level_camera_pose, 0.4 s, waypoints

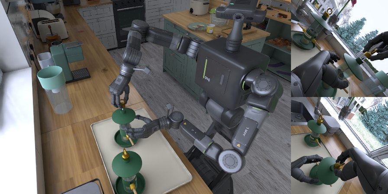R -127 609 722, 0 100 0, -63 0 -77, 19, tips 15 29 124, 24 62 125, 7 63 125, -10 43 55, -22 41 51. L -91 723 707, -91 8 42, 42 0 91, 78, tips 15 -1 124, 21 -94 125, 4 -94 125, -12 -94 121, -27 -95 107. Base. Camera 860, -2 62 78, 100 3 0
R468652430500600500437500423019t500500500i500500500m500500500r500500500l500500500 L477681427409508542542500591078t500500500i500500500m500500500r500500500l500500500 B500500500

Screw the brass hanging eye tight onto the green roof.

R468652430500600500437500423004t501513496i499495498m500493497r500499500l501499501 L464681433409507542542500591078i500499500
